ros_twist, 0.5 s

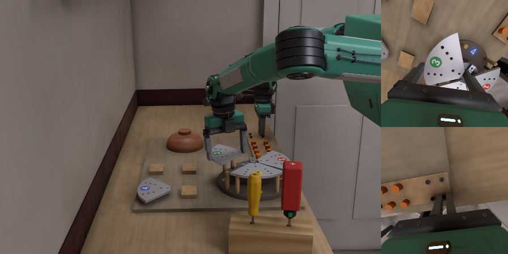R 372 -342 36, 1 1 -100, -6 -100 -1, 10. L 564 46 114, -6 1 -100, -97 -25 6, 100. Base. Camera 743 1322 635, -5 -95 -32, -100 6 -2

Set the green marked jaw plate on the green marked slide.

right_twist: {linear: {x: 0.000, y: 0.000, z: 0.000}, angular: {x: 0.00, y: 0.00, z: 0.00}}
right_gripper: {position: 0.000}
left_twist: {linear: {x: -0.022, y: 0.029, z: -0.009}, angular: {x: 0.01, y: 0.02, z: 0.00}}
left_gripper: {position: 0.090}
cmd_vel: {linear: {x: 0.000, y: 0.000}, angular: {z: 0.000}}
